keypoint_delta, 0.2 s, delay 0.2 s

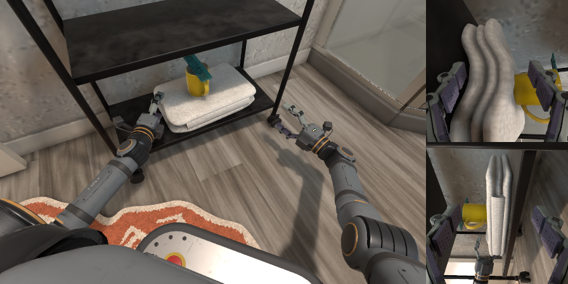R 241 564 520, -62 0 78, 0 100 0, 90. L -186 533 539, 13 18 98, 25 -96 14, 80. Head 19 54. Camera 741, 0 81 59, 100 0 0

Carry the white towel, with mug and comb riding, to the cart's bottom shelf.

R500500500 L515490432539520491531517486 E499501
